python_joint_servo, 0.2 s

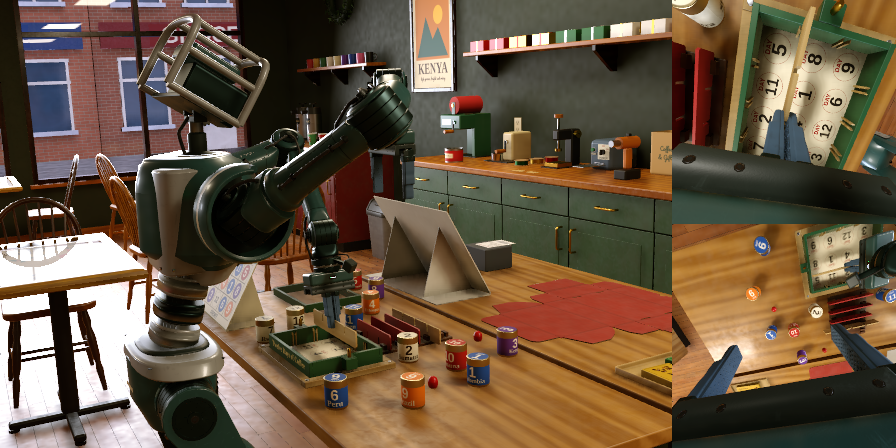R joints 138 45 -107 108 -53 97 -120, 371 -188 413, 0 0 -100, 0 100 0, 110. L joints 106 17 -129 120 -96 43 11, 328 30 84, 0 -18 -98, -100 -2 0, 3. Torso joints 428. Base. Camera -385 -1510 621, 42 89 -18, 90 -44 -4
right.servo_j([2.405, 0.793, -1.869, 1.888, -0.934, 1.702, -2.093])
right.gripper.move(0.110)
left.servo_j([1.842, 0.295, -2.258, 2.087, -1.675, 0.747, 0.195])
left.gripper.move(0.003)
torso.move(0.428)
base.move(0.000, 0.000, 0.000)

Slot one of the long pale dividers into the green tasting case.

right.servo_j([2.404, 0.794, -1.870, 1.890, -0.935, 1.699, -2.093])
left.servo_j([1.791, 0.310, -2.242, 2.077, -1.724, 0.774, 0.206])
left.gripper.move(0.000)
torso.move(0.429)
